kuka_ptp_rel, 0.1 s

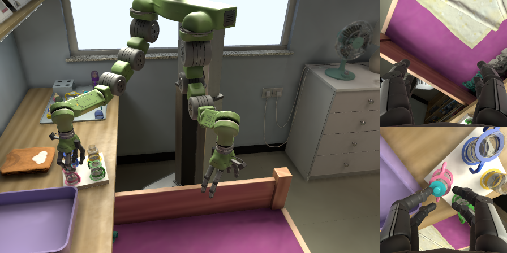R joints -25 50 5 43 139 120 -47, 619 57 119, 0 0 -100, -85 -53 0, 37, tips 18 -28 146, 18 25 147, -18 24 146, -18 -24 146. L joints 65 -18 83 50 115 154 -123, 253 569 193, 0 0 -100, 99 13 0, 126, tips 18 74 147, 18 -74 147, -18 -74 147, -18 74 147. Torso joints 720. Base. Camera 889 1141 977, -54 -64 -54, -78 63 3

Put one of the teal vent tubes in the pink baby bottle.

R: PTP_REL {A1 0.10, A2 -0.88, A3 1.28, A4 0.97, A5 -1.23, A6 2.10, A7 -1.33}
R: GRIP(72.3)
R: SET_thumb({thumb_x 0.0, thumb_y -3.8, thumb_z -0.5})
L: PTP_REL {A1 0.02, A2 -0.05, A3 0.04, A4 0.02, A5 0.00, A6 0.01, A7 -0.03}
